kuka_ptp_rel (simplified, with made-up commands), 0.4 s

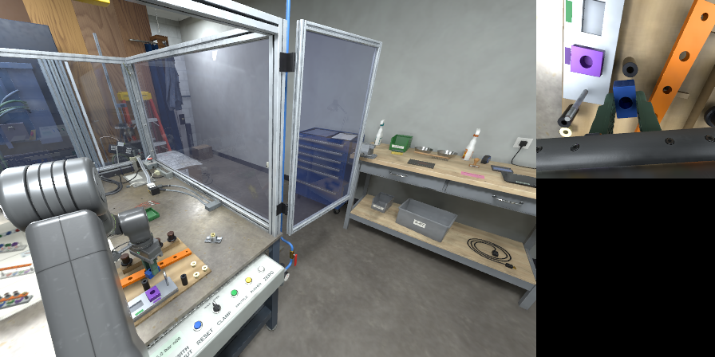R joints 12 45 79 0 56 61, 575 -177 84, 0 0 -100, 96 30 0, 25. Torso joints 432. Base. Camera -106 -70 707, 61 -67 -42, -74 -67 0

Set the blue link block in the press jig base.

PTP_REL {A1 -5.94, A2 -4.20, A3 7.72, A4 0.02, A5 -3.74, A6 -24.62}
GRIP(15.2)
